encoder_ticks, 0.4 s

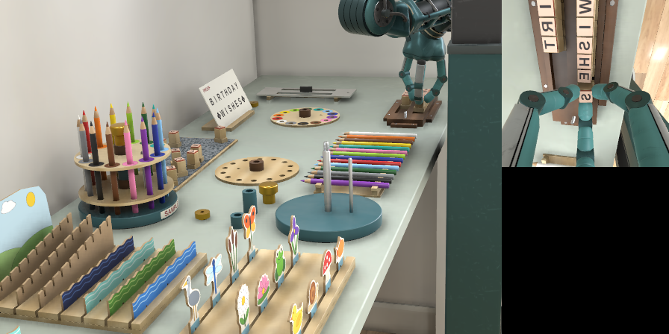R joints 126 -10 105 47 -97 91, 21 -245 51, 10 -6 -99, -84 52 -12, 14, tips 0 -16 152, 15 9 152, -11 6 152. Torso joints 812. Base. Camera -179 1640 515, 30 -90 -31, -95 -29 -6
3484,1936,3241,2583,948,3079,14,0,-16,152,15,9,152,-11,6,152,812,0,0,2048

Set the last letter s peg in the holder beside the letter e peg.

3488,1933,3237,2579,957,3062,0,1,-9,150,7,0,147,-8,6,151,812,0,0,2048
